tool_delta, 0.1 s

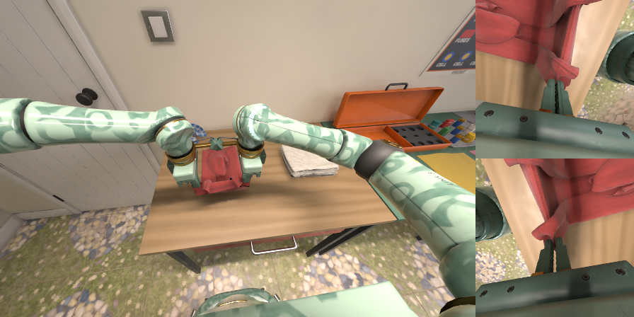R 26 418 296, -4 100 0, -14 0 99, 6. L -130 416 274, 5 100 2, 15 1 -99, 3. Base. Head -8 48. Camera 1347, 0 74 67, 100 0 0

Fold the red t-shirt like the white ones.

R500502499500500500499 L500499498500500500503 B500500500
